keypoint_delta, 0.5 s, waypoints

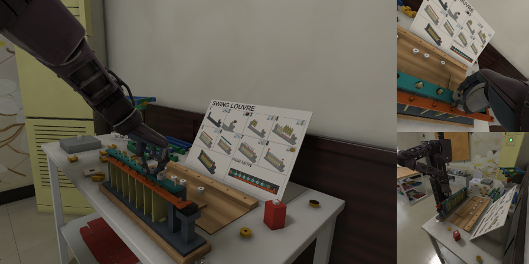R -101 216 526, 0 100 0, 92 0 38, 11, tips 14 26 105, 20 53 105, 5 45 105, -9 36 47, -18 36 43. Base. Camera 1143, 1 23 97, 100 -2 0

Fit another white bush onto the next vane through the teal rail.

R500501500470499488531499513t499485500i500516500m500522500r500498505l500499503 B500500500
